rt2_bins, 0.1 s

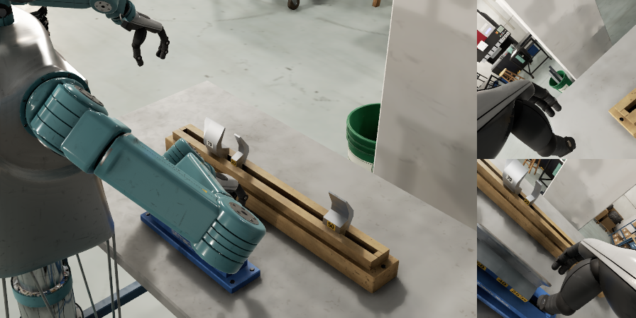R 348 -172 125, -2 0 -100, 99 11 -2, 51, tips 16 15 124, 22 79 125, 4 82 125. L 486 356 243, 0 0 -100, -99 -12 0, 50, tips 15 -14 124, 21 -79 125, 4 -79 125. Base. Camera -308 -1203 1111, 47 68 -57, 82 -57 -1

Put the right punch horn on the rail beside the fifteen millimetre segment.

0 131 133 145 128 128 128 122 128 128 128 128 128 128 128 128 128 128 128 128 128 128 128 123 128 128 128 128 128 128 128 128 128 128 128 128
